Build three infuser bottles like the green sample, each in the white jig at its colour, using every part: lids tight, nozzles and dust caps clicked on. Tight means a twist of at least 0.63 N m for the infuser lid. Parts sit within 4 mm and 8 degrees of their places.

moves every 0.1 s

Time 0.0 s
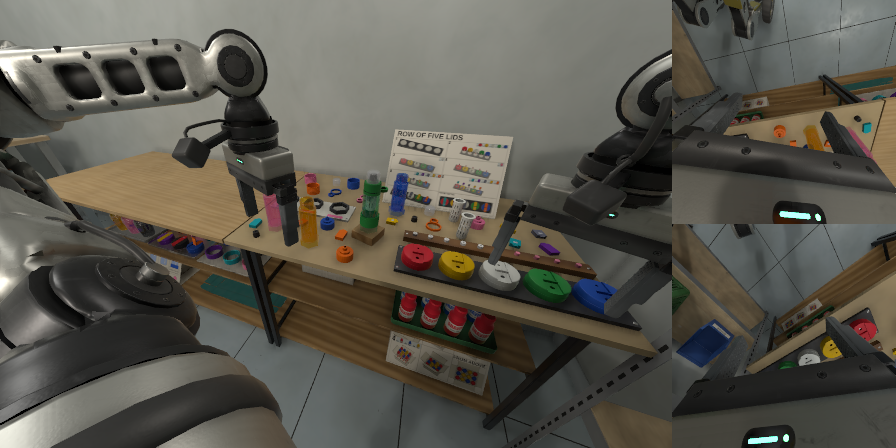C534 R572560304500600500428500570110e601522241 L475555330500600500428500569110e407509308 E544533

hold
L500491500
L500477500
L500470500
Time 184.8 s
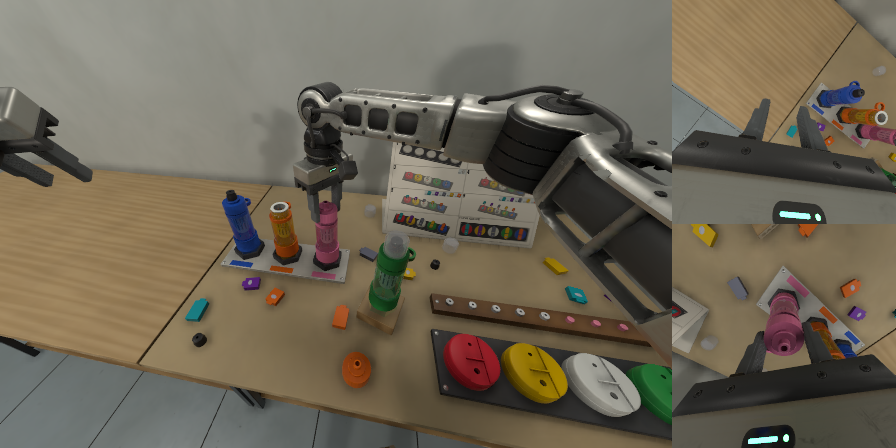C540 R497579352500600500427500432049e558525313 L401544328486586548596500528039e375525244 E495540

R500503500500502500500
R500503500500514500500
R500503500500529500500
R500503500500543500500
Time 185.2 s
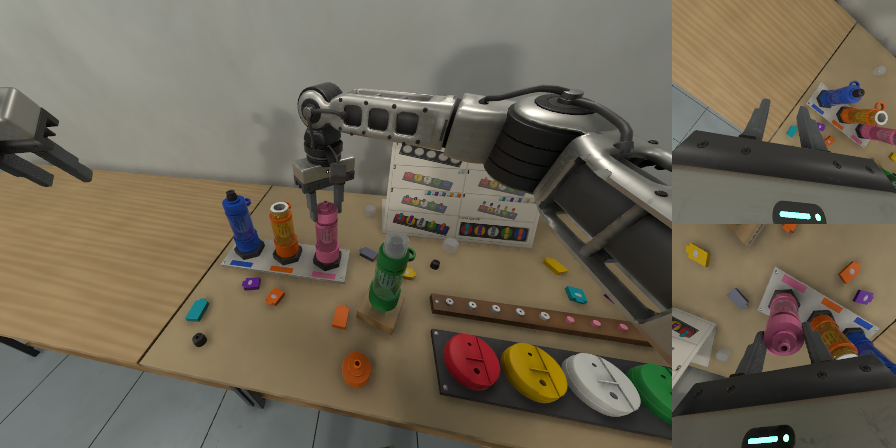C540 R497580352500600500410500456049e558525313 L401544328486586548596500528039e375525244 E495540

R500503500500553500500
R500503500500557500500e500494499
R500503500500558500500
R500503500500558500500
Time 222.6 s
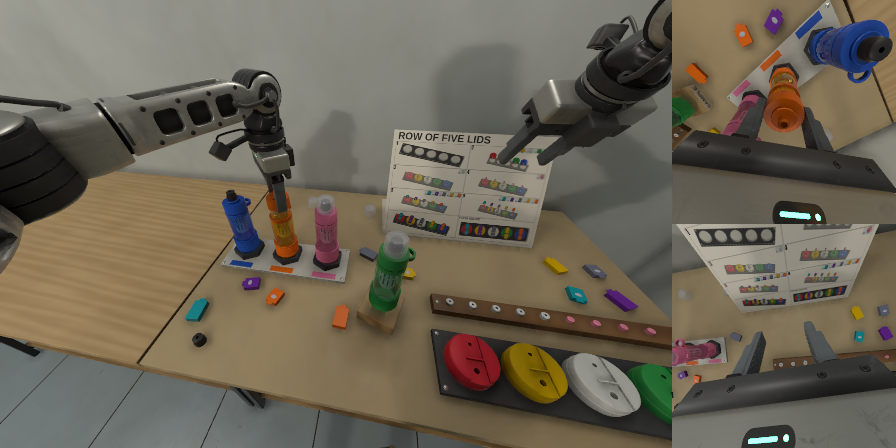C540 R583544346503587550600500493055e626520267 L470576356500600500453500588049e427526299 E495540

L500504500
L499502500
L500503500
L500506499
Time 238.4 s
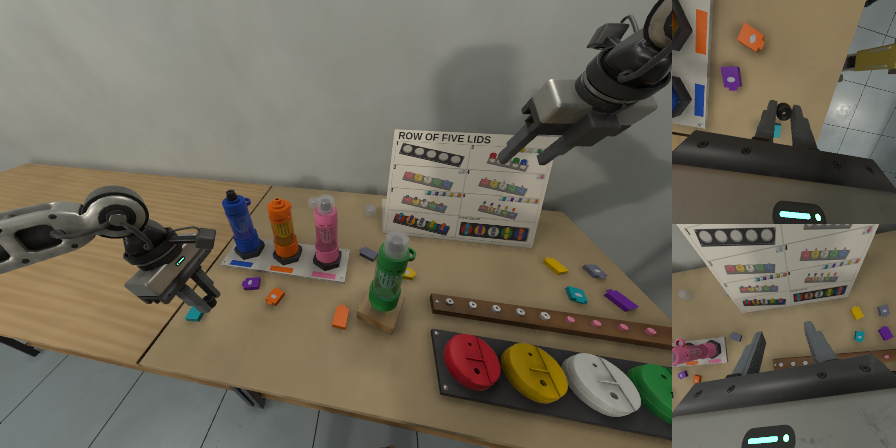C540 R583544346503587550600500493055e626519266 L444599312525597498493500400021e381541261 E495540

L525466541500454500500e515488528
L524466541501454500500e518484530
L524466541501455500500
L524467540500455500500
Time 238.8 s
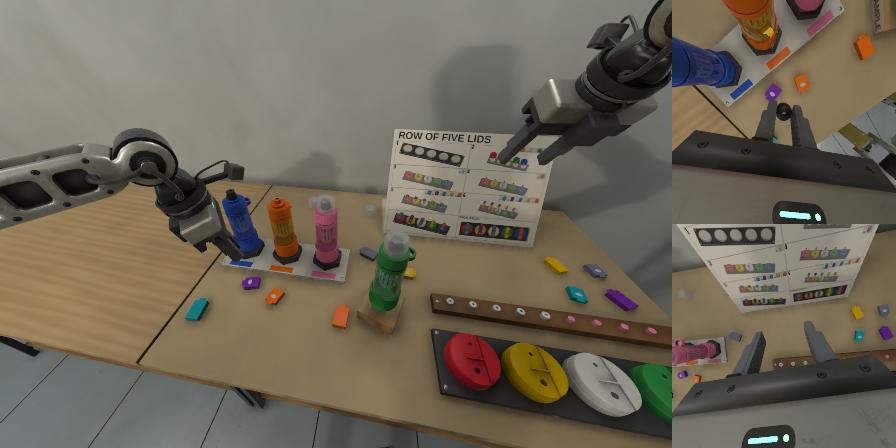C540 R583544346503587550600500493055e626519266 L455584331521597515558500418021e389535275 E495540

L524466540500454500500
L523468540501454500500
L522470539501455500500
L521475536501458500500
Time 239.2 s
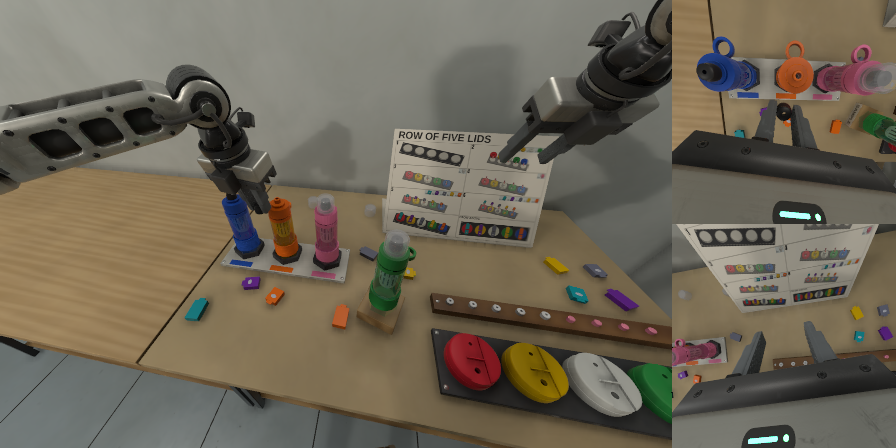C540 R583544346503587550600500493055e626519266 L465570348507597524596500474021e406526289 E495540

L516487528501467500500
L511499518501477500500
L505504509500488500500
L501502503
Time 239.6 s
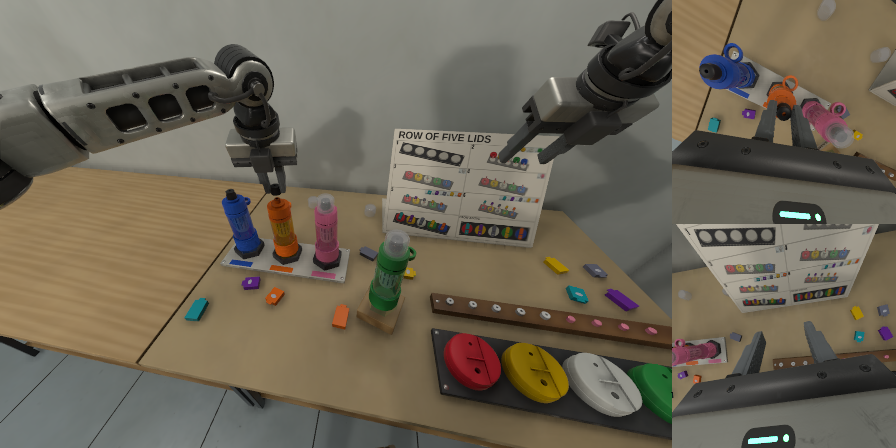C540 R583544346503587550600500493055e626519266 L470567357497597526599500510021e418523295 E495540

hold
hold
hold
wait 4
L500504500
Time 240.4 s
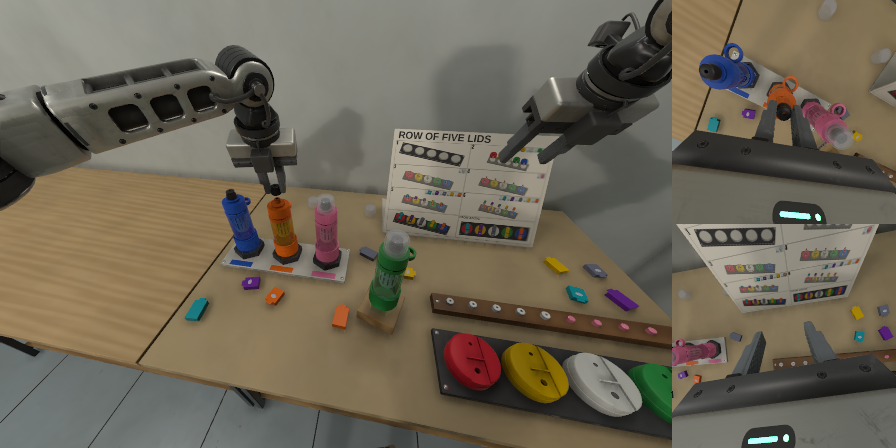C540 R583544346503587550600500493055e626519266 L470567357497597525599500510021e418523295 E495540

L499509500
L499511500
L500511500
L500511499
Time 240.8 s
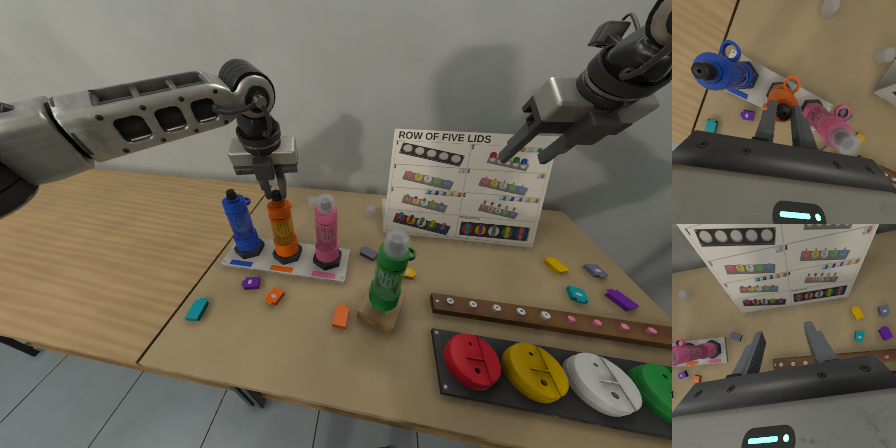C540 R583544346503587550600500493055e626519266 L470571357497597526599500510021e417525296 E495540

L500511499
L500513500
L500516500
hold
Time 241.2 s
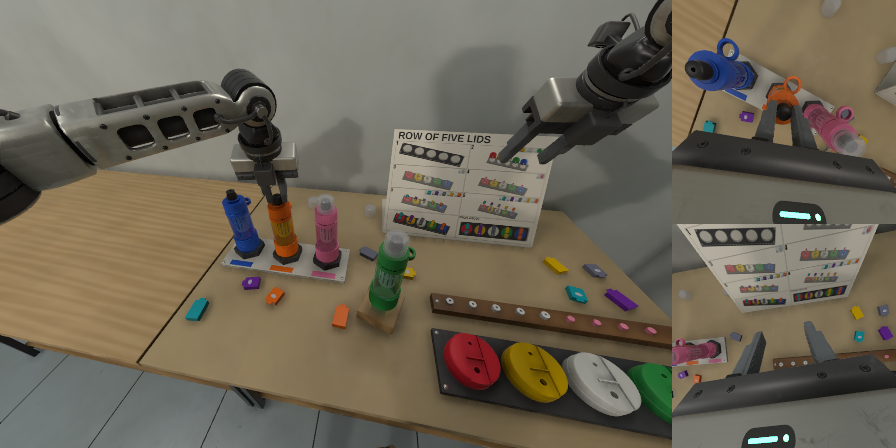C540 R583544346503587550600500493055e626519267 L470573357497596527599500510021e417527296 E495540

L500510500
L500503500
L500495500
L500494500
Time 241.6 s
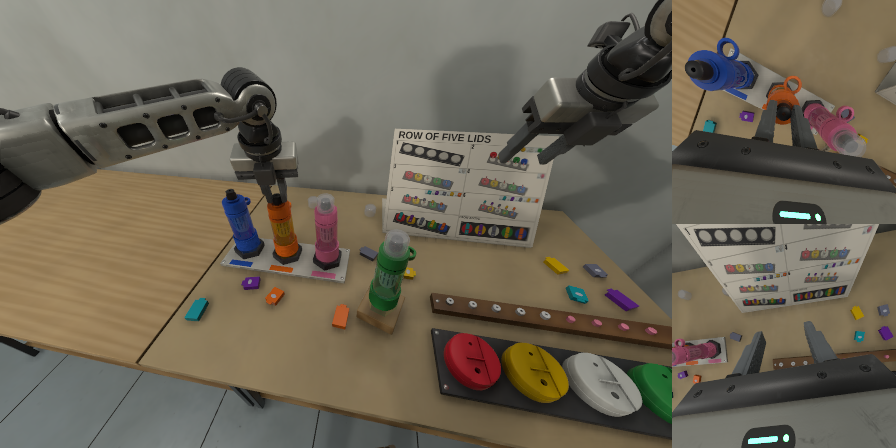C540 R583544346503587550600500493055e626519266 L470572357497597526599500510021e417526295 E495540

hold
hold
L500499500
hold
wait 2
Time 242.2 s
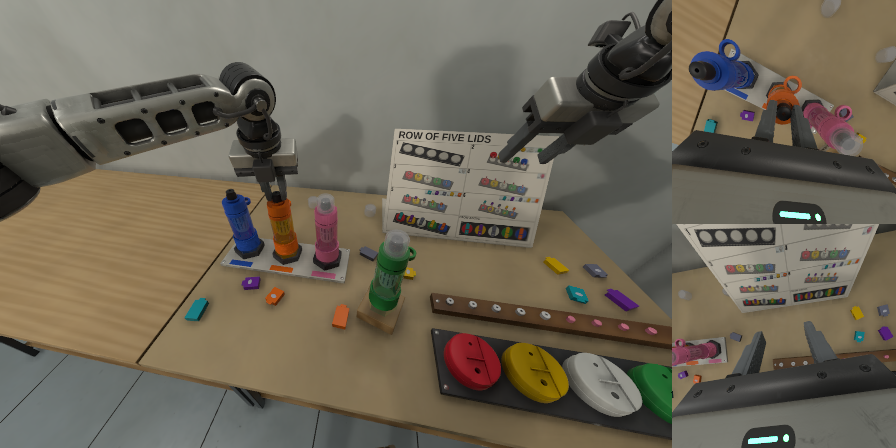C540 R583544346503587550600500493055e626519266 L470571357497597525599500510021e417526295 E495540

L500502500
L500505500
hold
L500501500500500500518
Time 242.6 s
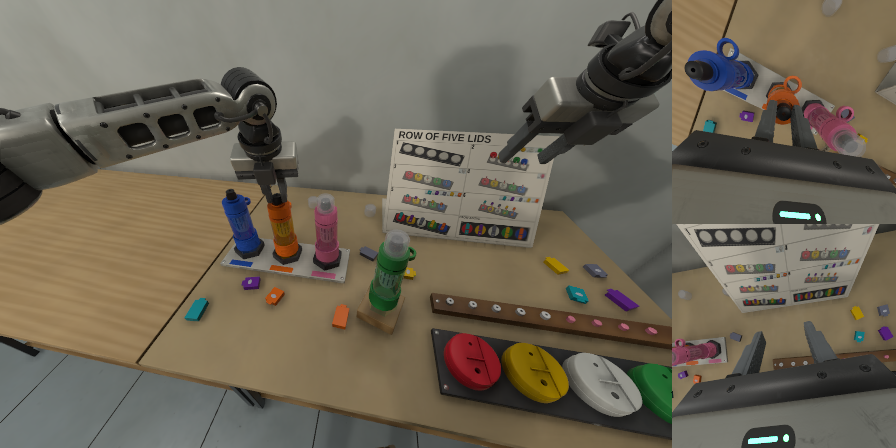C540 R583544346503587550600500493055e626519266 L470573357497597526599500510023e417526296 E495540

hold
hold
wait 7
L498484499e499488498
L493470497501500500500
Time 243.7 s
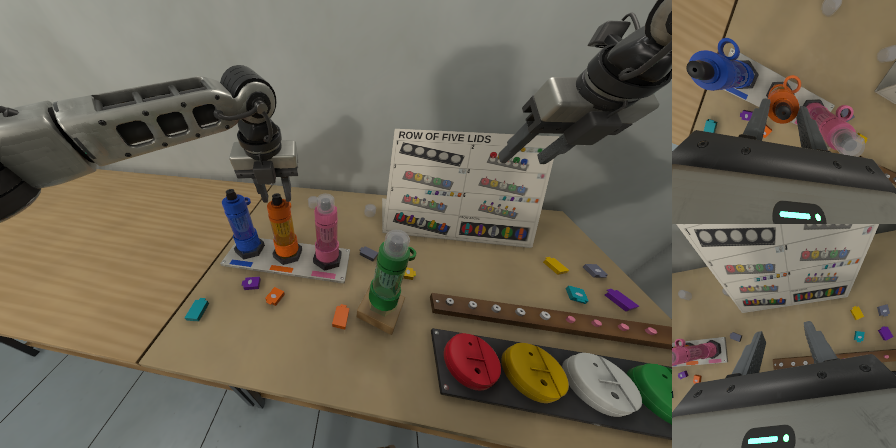C540 R583544346503587550600500493055e626519266 L469571357497597525599500510039e417525295 E495540

L475469489503498500500
L456476481505496500500
L446480478506496501500
L445483477506496501500
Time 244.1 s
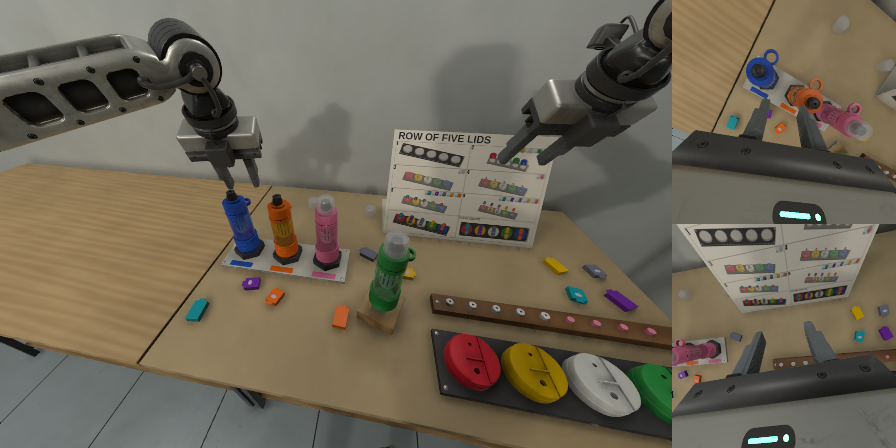C540 R583544346503587550600500493055e626519266 L453559350495595532599500514039e403520285 E495540

L446484477506496501500
L445484477505496501500
L445484476505496501500
L445484476506496502500
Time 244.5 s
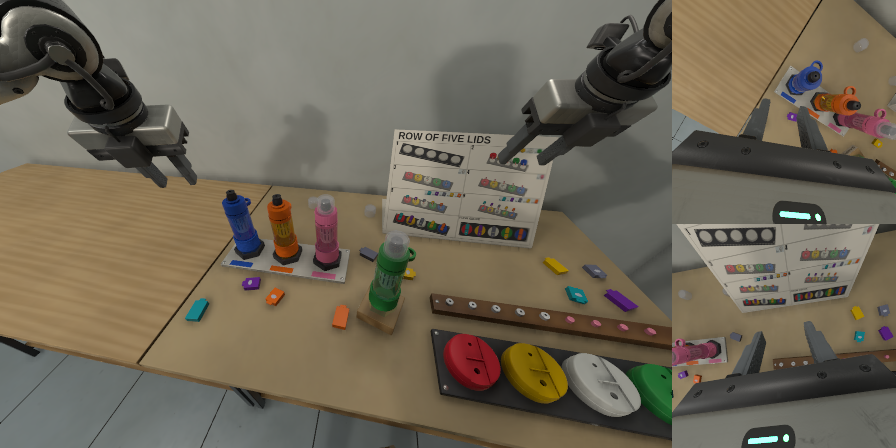C540 R583544346503587550600500493055e626519266 L429552339492591540598499520039e386522267 E495540

L445484477506496502500
L448485478505496501500
L458488482504496501500
L470491487503497501500
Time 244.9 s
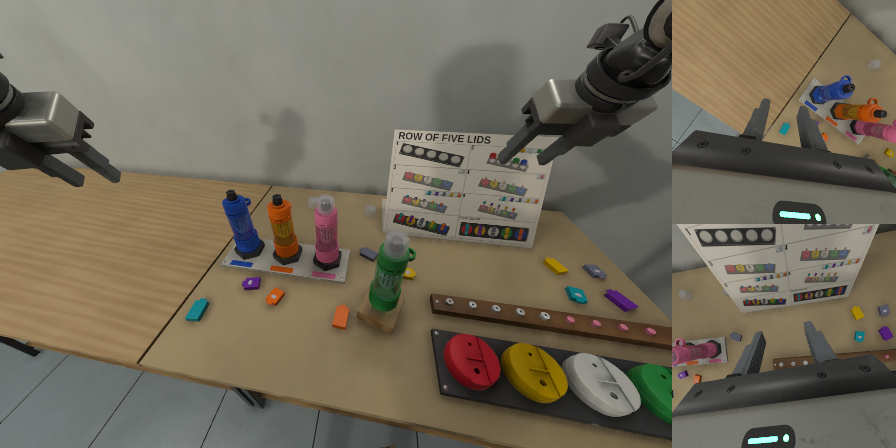C540 R583544346503587550600500493055e626519266 L407546330488587547597499526039e377525249 E495540

L484495493
L494499498
hold
hold
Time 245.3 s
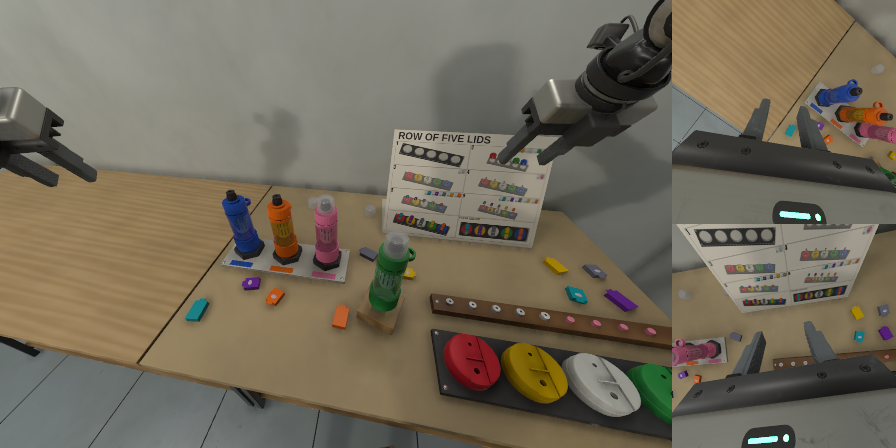C540 R583544346503587550600500493055e626519266 L403544328487587548596500527039e376526245 E495540

hold
hold
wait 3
B500500507
B500500520
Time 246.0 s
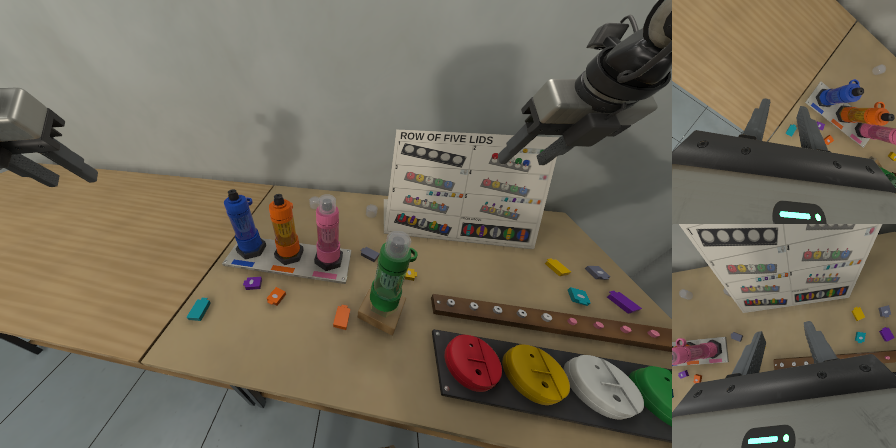C540 R583544346503587550600500493055e626519265 L403544328487587548596500527039e376526247 E495540

B500500534
R499500501 L499500499 B500500547
R499500501 L499500499 B500500557
B500500565
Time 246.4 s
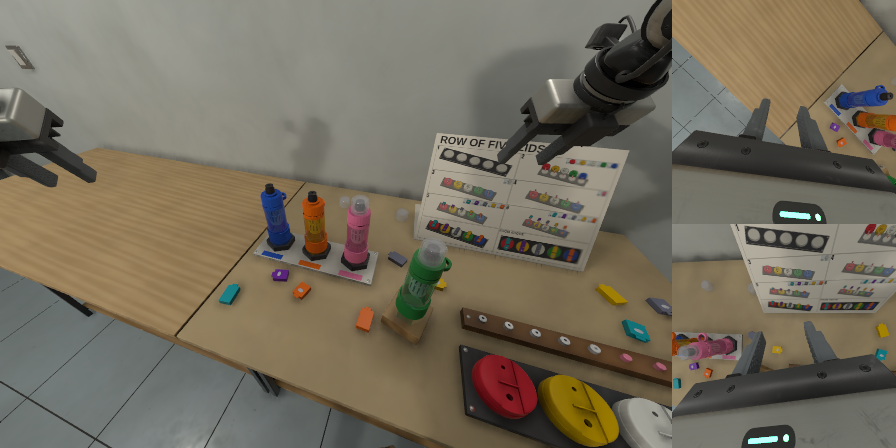C540 R583544346503587550600500493055e627519264 L403544328487587548596500527039e376526249 E495540

R499500500 B500500570
B500500573
B500500572
B500500568
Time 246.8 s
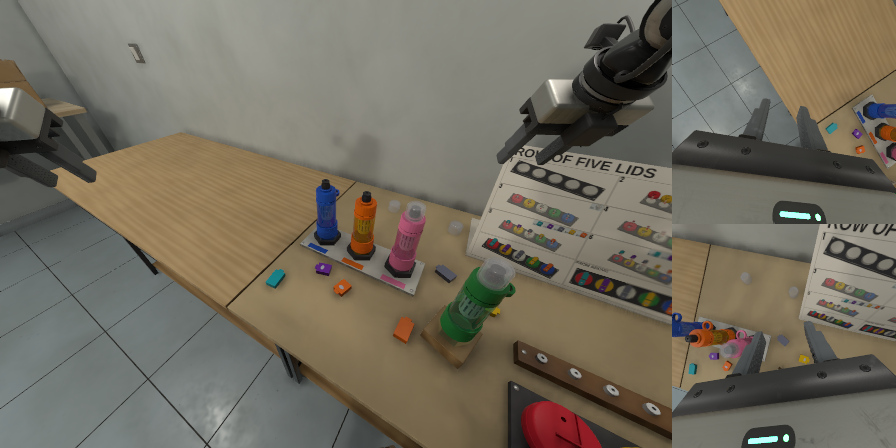C540 R583544346503587550600500493055e627519264 L403544328487587548596500527039e376526249 E495540

B500500562
B500500554
B500500543
B500500529
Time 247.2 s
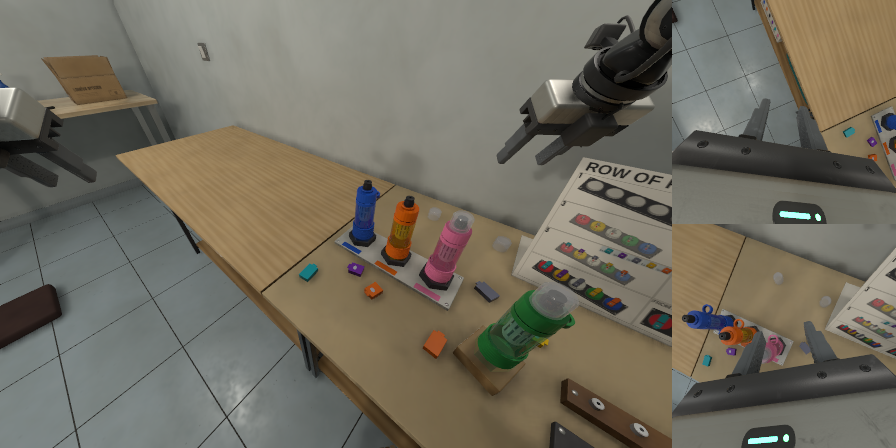C540 R583544346504587550600500493055e626519265 L403544328487587548596499527039e376526247 E495540

R501500499 B500500515
R502500499 L502500501
hold
hold
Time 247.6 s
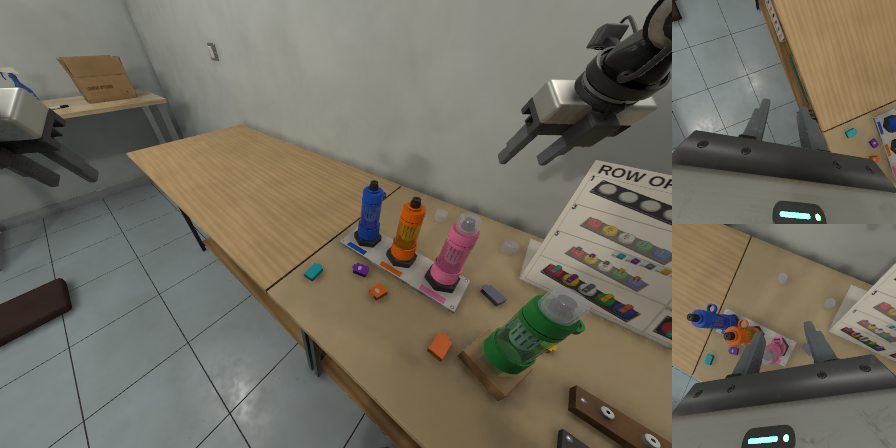C540 R583544346503587550600500493055e626519266 L403544328487587548596500527039e376526246 E495540

L499500500
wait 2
E498500
E482500
E454500
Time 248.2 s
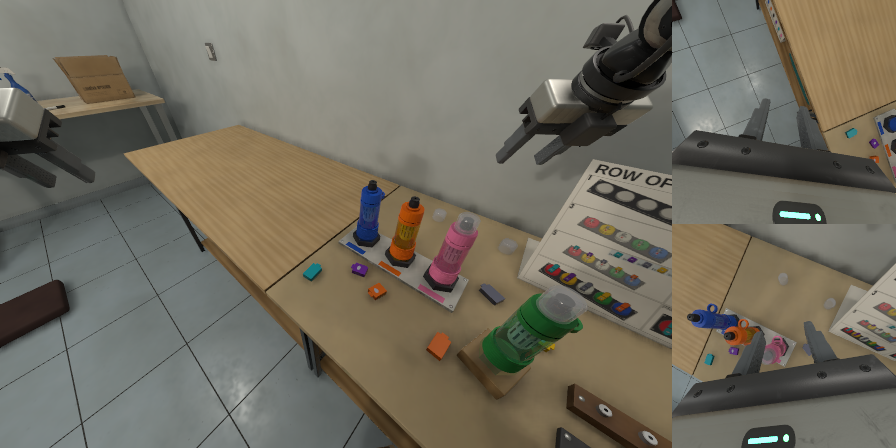C540 R581544347502587550600500495055e625519269 L401544326486587548596500529039e375526243 E494540

E427500
E416500
E429500
hold
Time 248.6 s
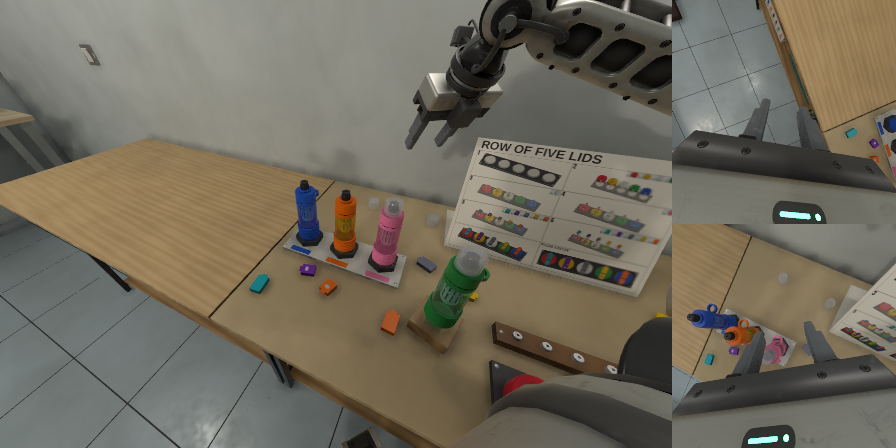C540 R541544366487587548597500526055e607519305 L377544290472587541582500557039e378526203 E475540

hold
hold
hold
hold
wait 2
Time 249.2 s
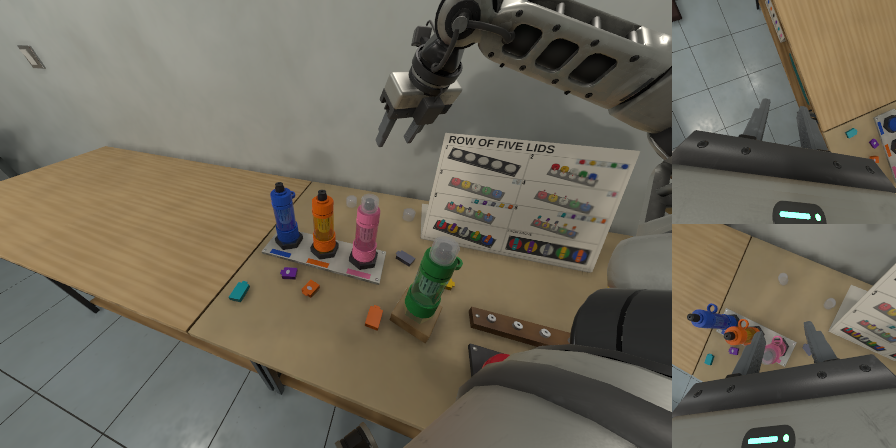C540 R532544368484587547595500533055e602519312 L373544281469587539578500563039e380526194 E471540

R507512508501509500505
R514525516501519500500
R520536522501528500500
R524542526502533500500
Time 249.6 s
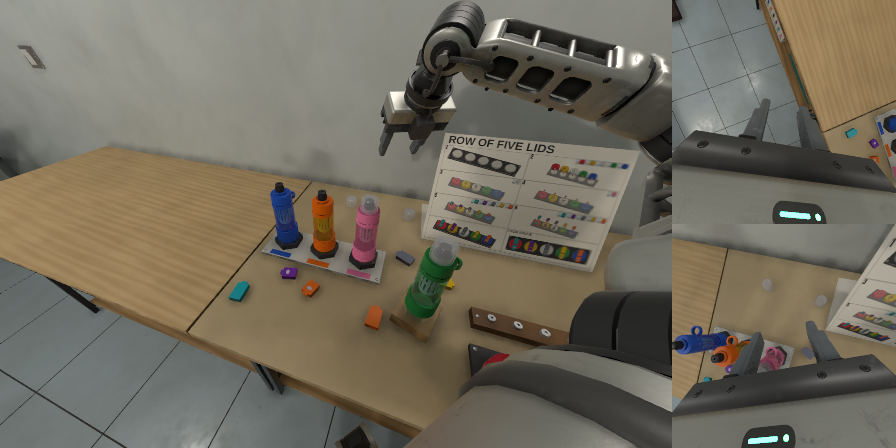C540 R537554374496586551600500507060e601521313 L373544281469587539578500563039e380526194 E471540

R526545527502535500500
R527546526502536499500
R526546526503537499500e478501518
R526546526503536499500e473501520
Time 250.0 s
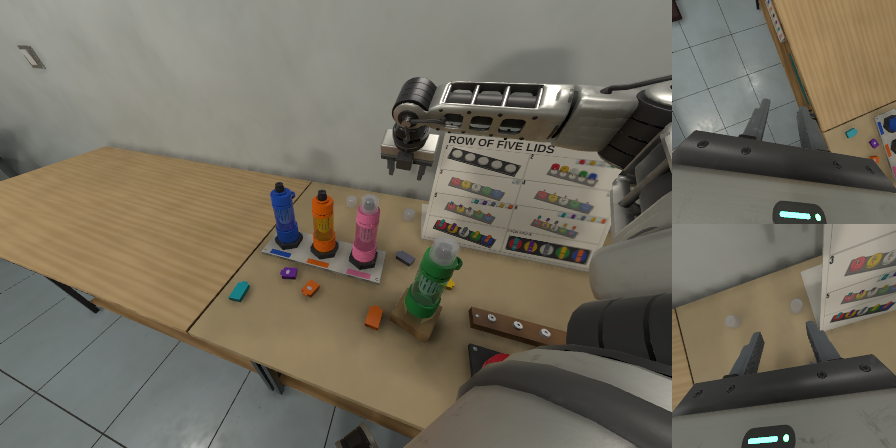C540 R549574386525584547589500454060e594523319 L373544281469587539578500563039e380526194 E471540

R526546525502535499500
R525546523501535499500
R522546521501533499500
R519544519501530498500
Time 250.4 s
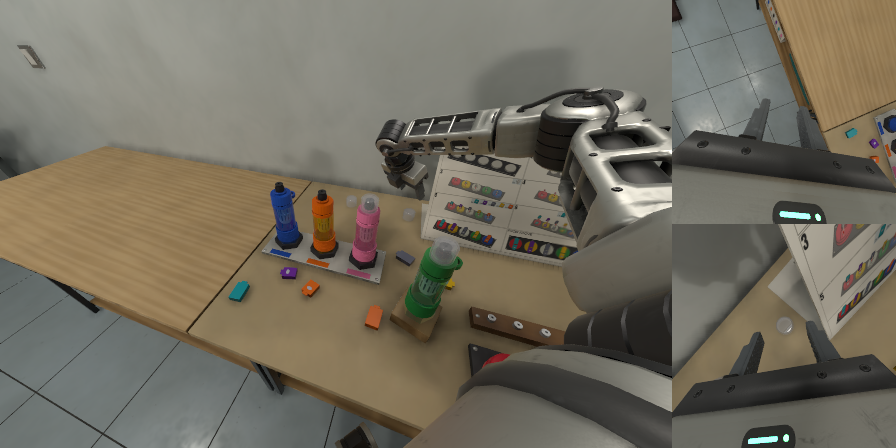C540 R560594396547583530554500416060e580528328 L373544281469587539578500563039e380526194 E471540

R513537513501522499500
R507528508501513500500
R503515504
R501505501500501500500
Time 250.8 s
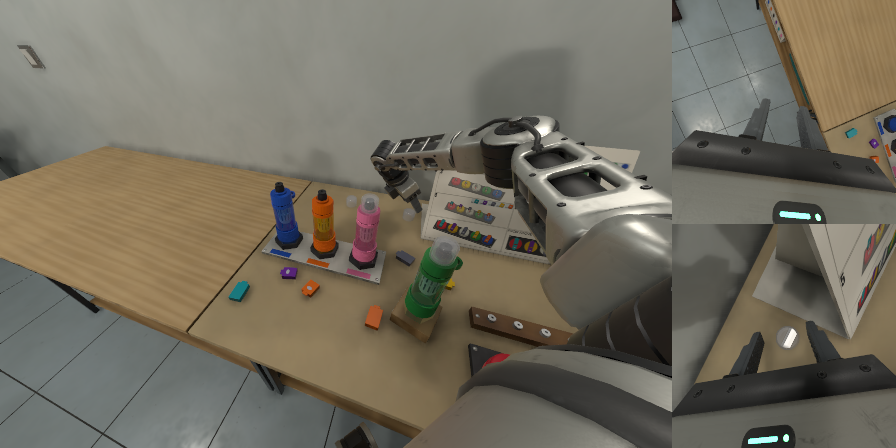C540 R564607400554582519533500406060e569536332 L373544281469587539578500563039e380526194 E471540

hold
hold
hold
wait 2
R500509500
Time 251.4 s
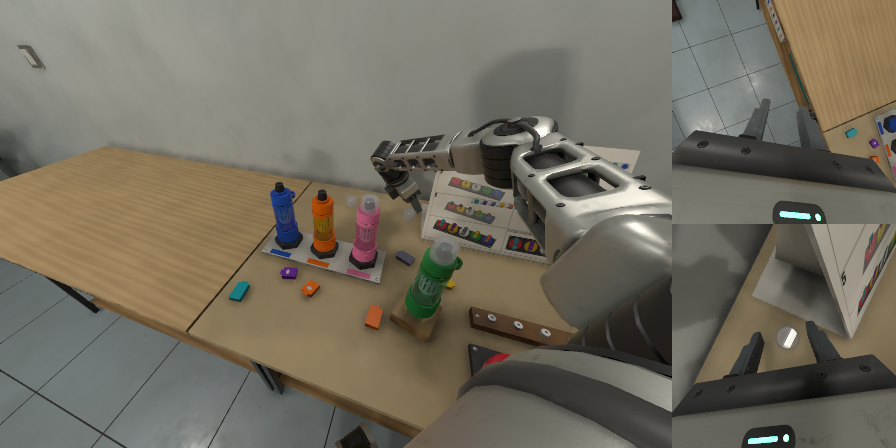C540 R564607400554582519533500406060e569536332 L373544281469587539578500563039e380526195 E471540

R500519500
R499523500
R500520499
R500512499
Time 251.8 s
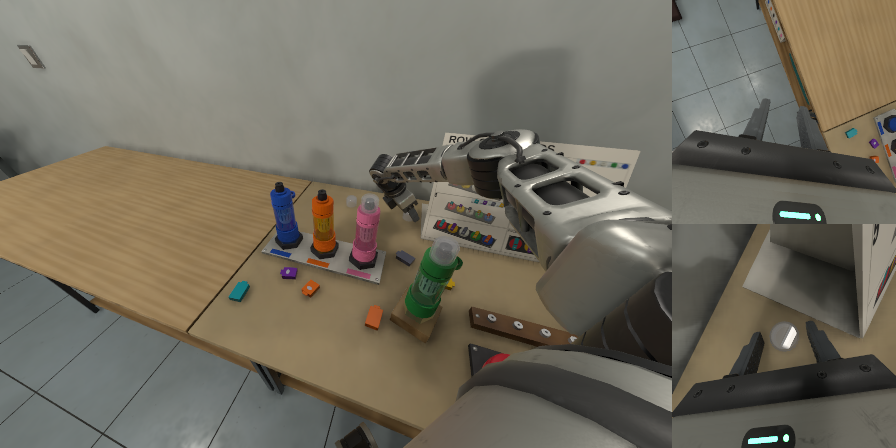C540 R564616400554582519533499406060e567541333 L373544281469587539578500563039e380526194 E471540

hold
hold
R499500500500500500460
R500500500500500500460
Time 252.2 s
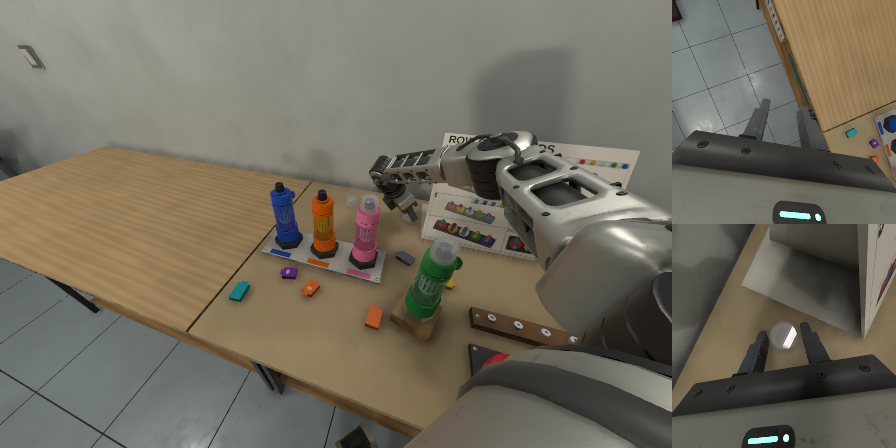C540 R564617400554582519533500406037e566541333 L373544281469587539578500563039e380526194 E471540

R500500500500500500460
R500500500500500500490
R500500500500500500490
R500500500500500500490
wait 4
R491487500500495500500
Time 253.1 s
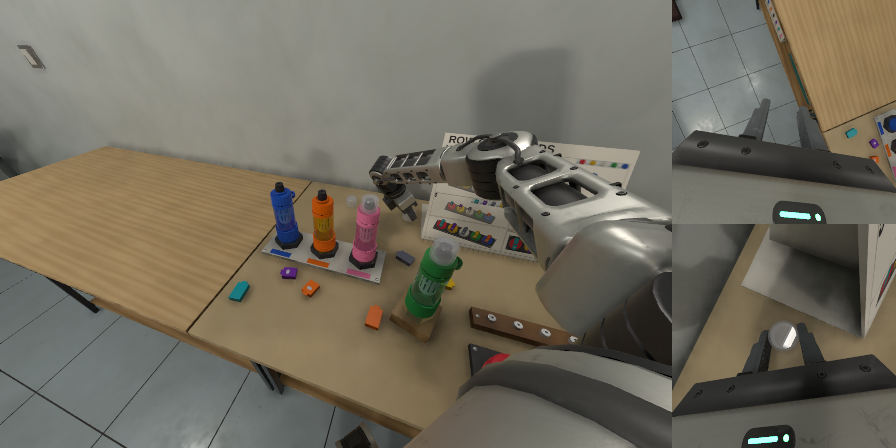C540 R564616400554582519534499406036e566541333 L373544281469587539578500563039e380526194 E471540

R480474499500488500500
R466466497500479500500
R454465496500472500500e509474497
R448464494500469500500e506475497
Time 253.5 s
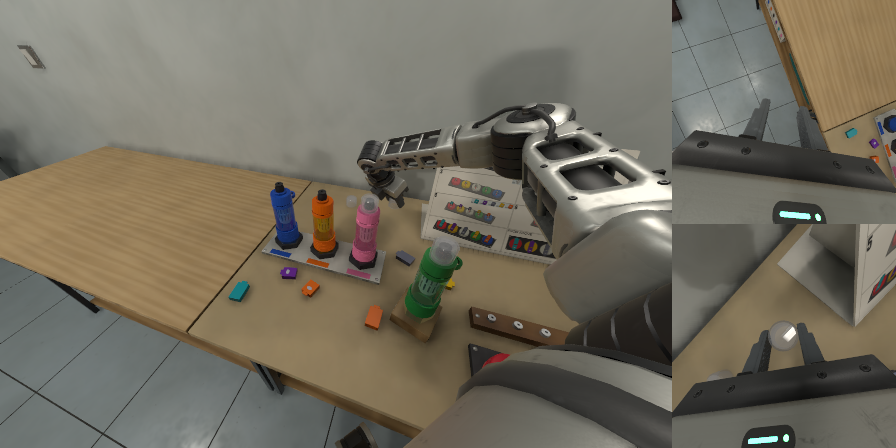C540 R547601399544582537564500424036e571532332 L373544281469587539578500563039e380526194 E471540

R447464491500468500500e505479497
R448464488500468500500e506482496
R449464485500468500500e506481495
R451463480499467500500
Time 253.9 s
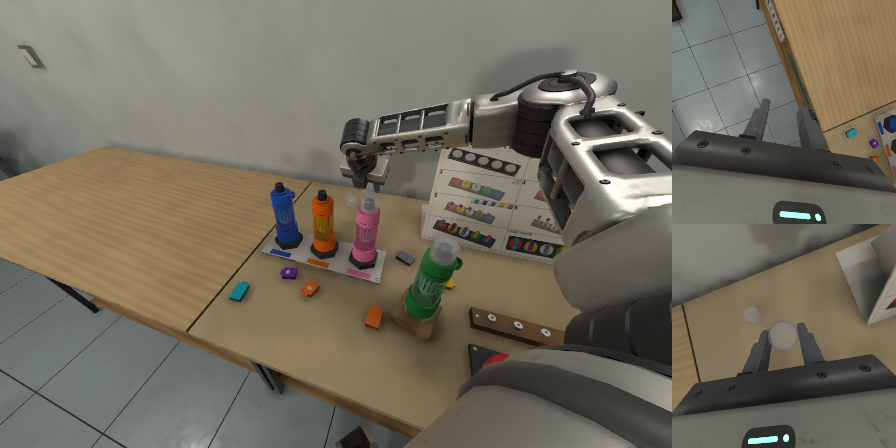C540 R524585393521582554593500464036e573523330 L373544281469587539578500563039e380526194 E471540

R453463475499467500500
R457464469500468500500
R460465465500468500500
R461466461499468501500
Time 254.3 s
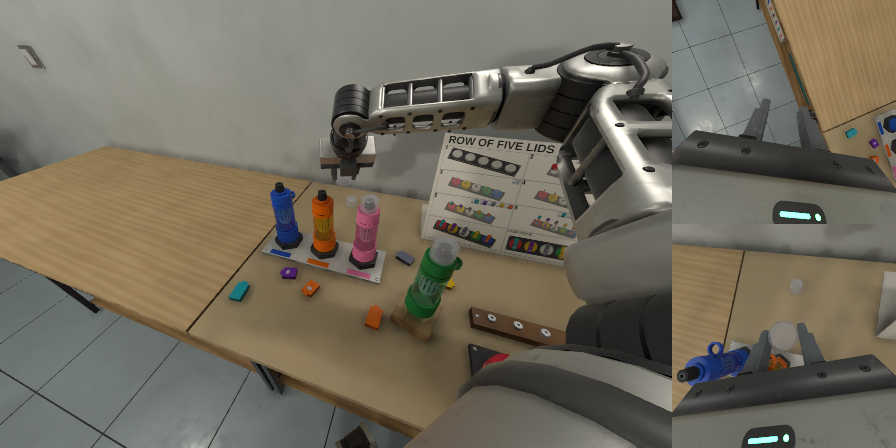C540 R505569378493582557599499513036e577517327 L373544281469587539578500563039e380526194 E471540

R464471460499469501500e507487493
R472485467500475500500
R480498477500483500500
R490503489499491500500
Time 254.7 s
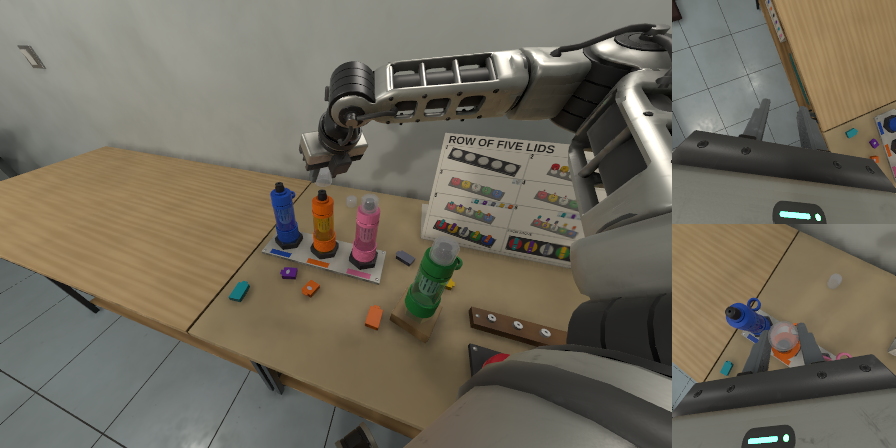C540 R494563365475582552590499544036e579513326 L373544281469587539578500563039e380526194 E471540

R497502497
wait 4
R500500500
hold
hold
R501501494
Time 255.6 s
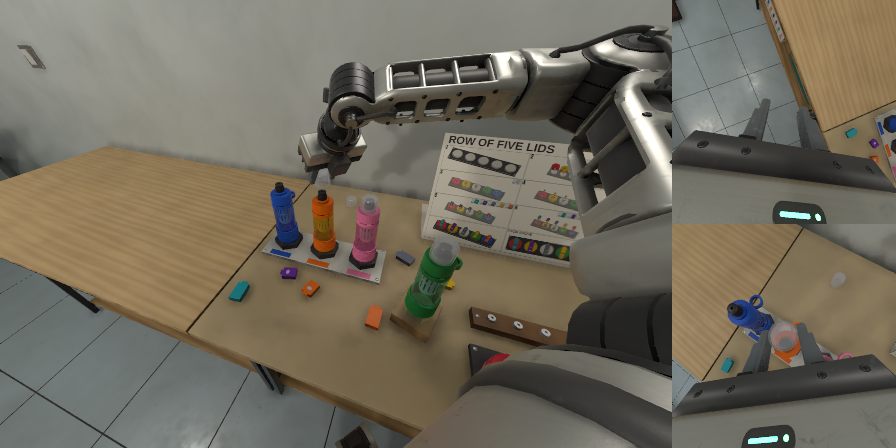C540 R494564365474582551589500545036e579514326 L373544281469587539578500563039e380526194 E471540

R501503490
R500505493
R500508497
R500510499
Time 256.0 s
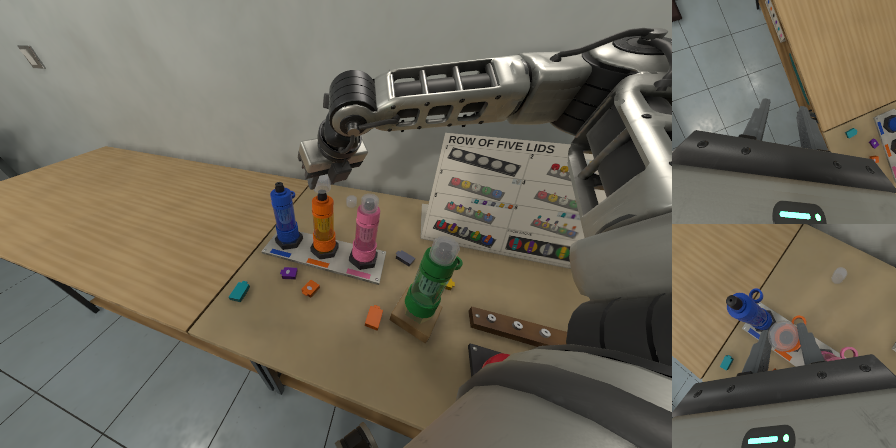C540 R494566362474582551589500545036e579514326 L373544281469587539578500563039e380526194 E471540

R500512500
R500513500
R500512500
R500512500
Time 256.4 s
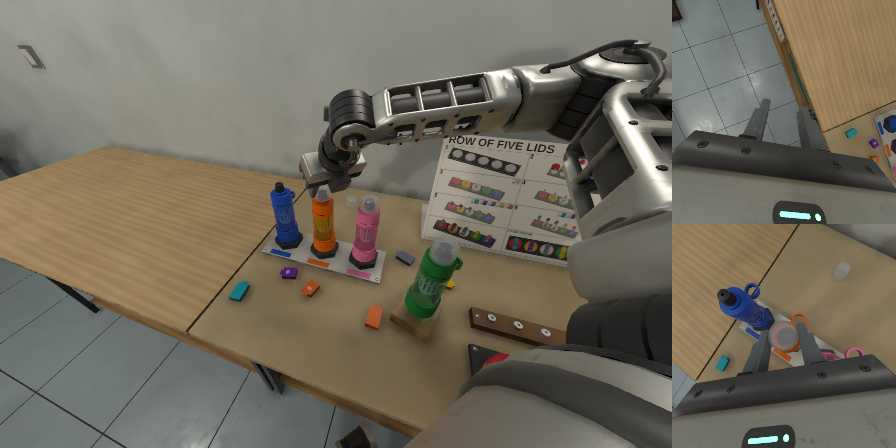C540 R494571362475582551589500545036e579517326 L373544281469587539578500563039e380526194 E471540

R500511500
R500510500
R501513500
R501513500
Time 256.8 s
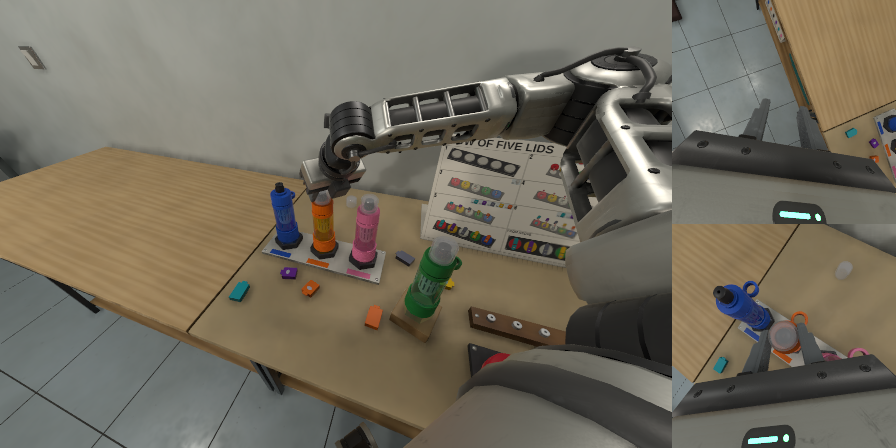C540 R494573363474581552589500545036e579518327 L373544281469587539578500563039e380526195 E471540

R501511500
R501504500
R501496500
R500494500
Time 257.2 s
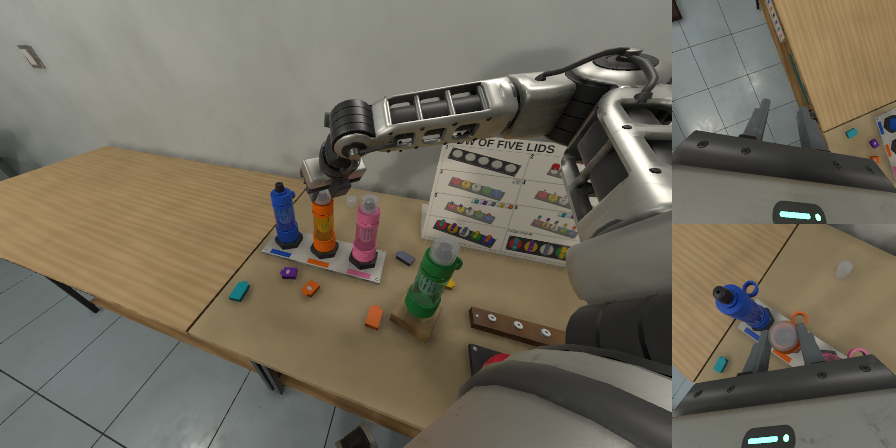C540 R494573362474582552589500545036e580518326 L373545281469587539578500563039e380526194 E471540

hold
hold
hold
hold
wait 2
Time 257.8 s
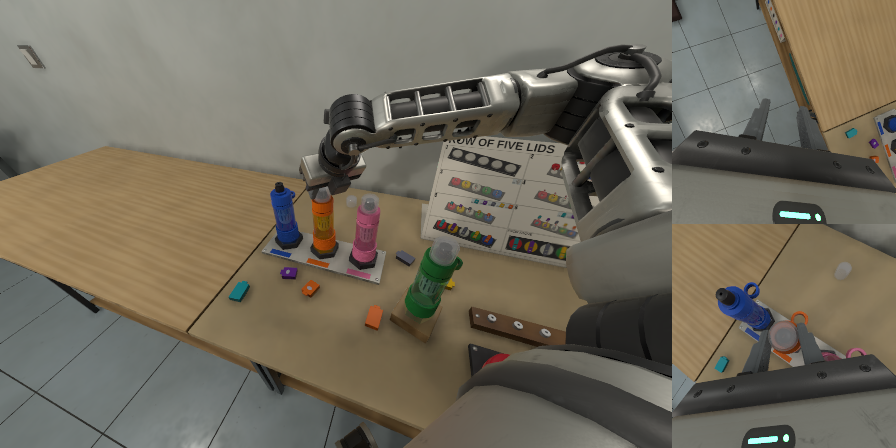C540 R494572362474582552589500545036e579517327 L373544281469587539578500563039e380526194 E471540

R501502500e501496499
R501504500
R500503499
R500502499500500500518
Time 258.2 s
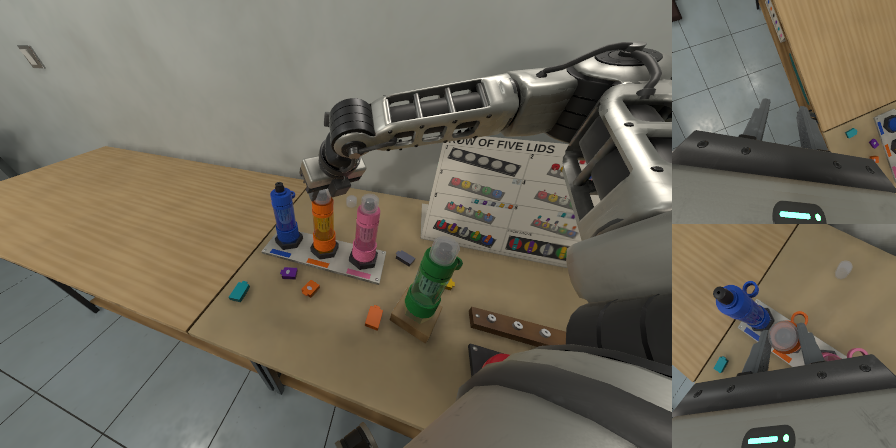C540 R494573362474582552589500545036e579517326 L373544281469587539578500563039e380526194 E471540

hold
hold
hold
hold
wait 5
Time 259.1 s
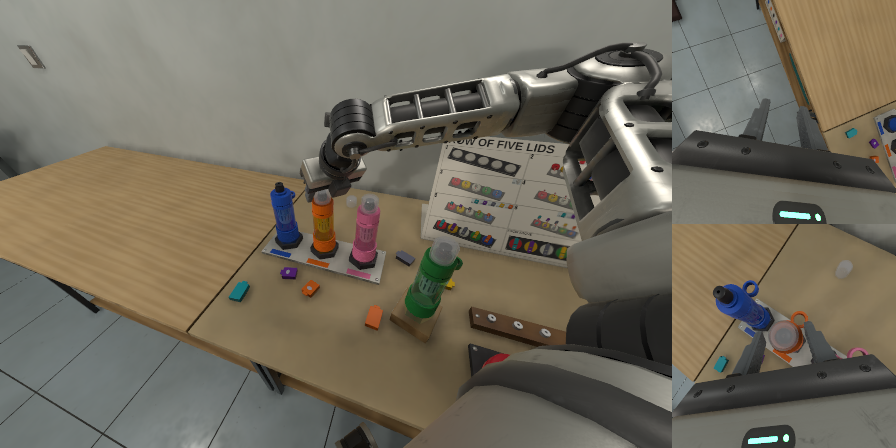C540 R494573362474582551589500545054e579517327 L373544281469587539578500563039e380526194 E471540

R500482501
R502468505
R510480525502500501500
R517502546503500501505
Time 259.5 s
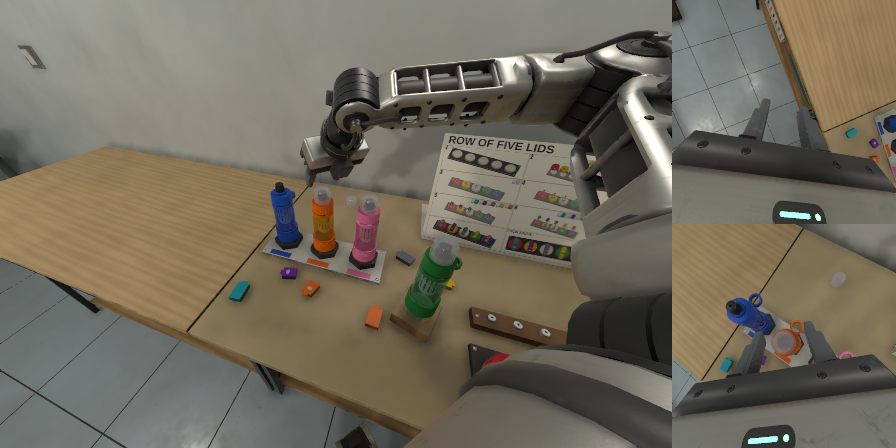C540 R496564367473581553589500545054e581515326 L373544281469587539578499563039e380526195 E471540

R520521556504500502500
R520530555504500502500e504516502
R520533553504500502500e500514503
R519534553505500502500
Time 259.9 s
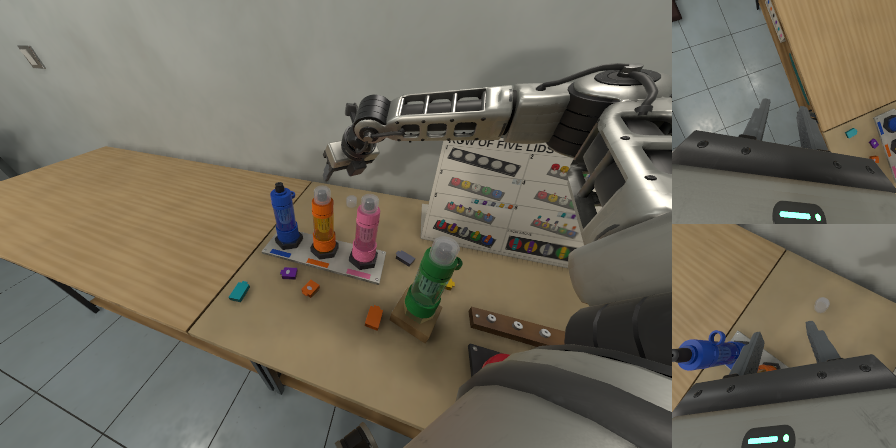C540 R504576391471577556589500545059e583522326 L373544281469587539578500563039e380526194 E471540

R519536552505500502500
R519538550505500502500
R517542547504500502500
R515545541504500502500
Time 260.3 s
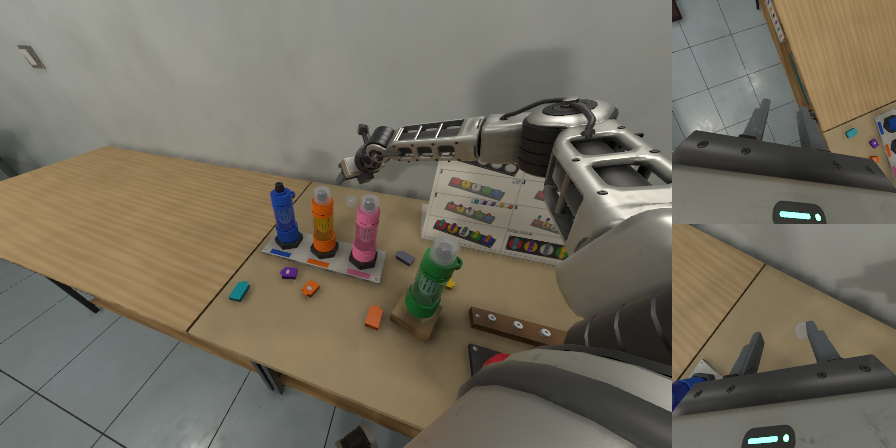C540 R512592413469573561589500545059e577531330 L373544281469587539578500563039e380526194 E471540

R510541527
R505533514
R501519505501500501500
R500507501
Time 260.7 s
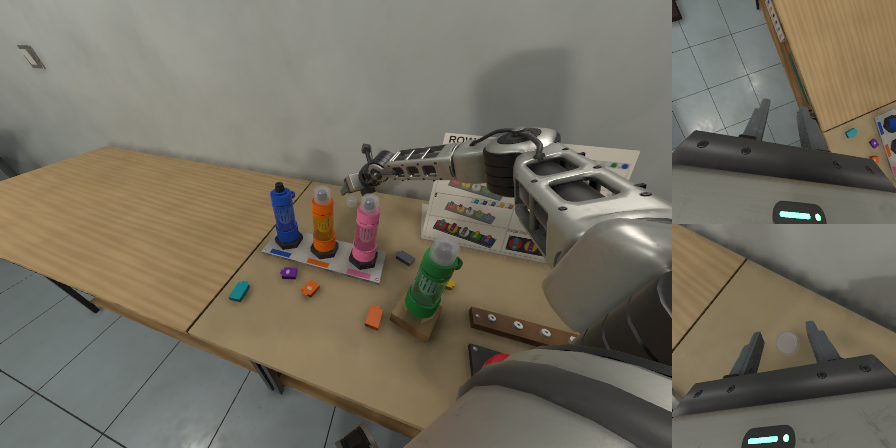C540 R515606421468571563589500545059e571539332 L373544281469587539578500563039e380526194 E471540

hold
hold
hold
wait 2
R499510500e495502501
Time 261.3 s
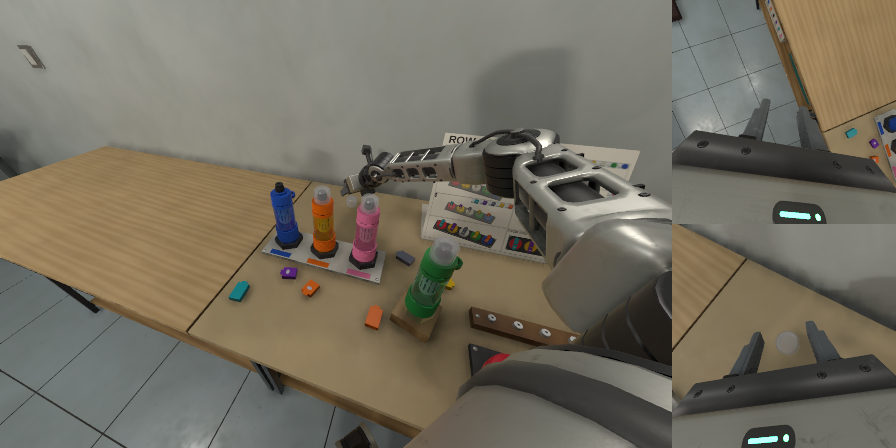C540 R515607421468571563589500545059e571540332 L373544281469587539578500563039e380526194 E471540

R500520499e493508502
R501524499e493510501
R500521499
R499511500
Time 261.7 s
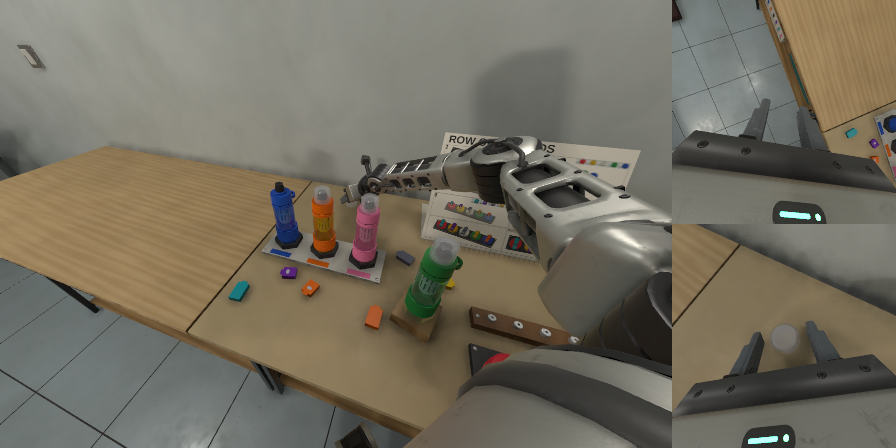C540 R515615420468571563589500545059e568543332 L373544281469587539578500563039e380526194 E471540

hold
hold
R500500500500500500460
R500500500500500500460
